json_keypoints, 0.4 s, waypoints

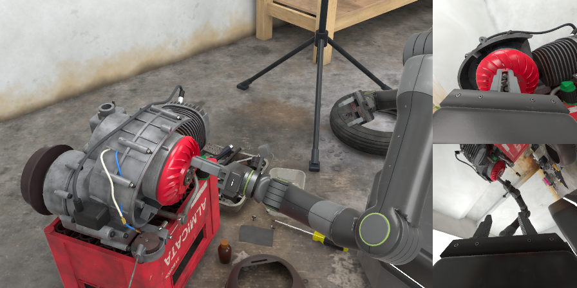R 456 -37 315, -21 95 23, -67 3 -74, 58. L 416 574 444, 85 49 20, 52 -71 -48, 12. Camera -332 1043 1117, 67 -47 -58, -60 -80 -4
{"right": {"points": [482.0, -150.5, 287.5, 482.7, -37.7, 344.0, 429.9, -35.5, 286.3]}, "left": {"points": [314.2, 515.7, 420.1, 424.7, 562.6, 436.0, 408.0, 585.5, 451.6]}}

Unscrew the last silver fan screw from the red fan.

{"right": {"points": [482.0, -150.3, 287.4, 482.8, -37.5, 344.1, 430.0, -35.3, 286.3]}, "left": {"points": [310.8, 522.1, 421.7, 421.4, 563.1, 452.3, 404.4, 598.6, 437.0]}}
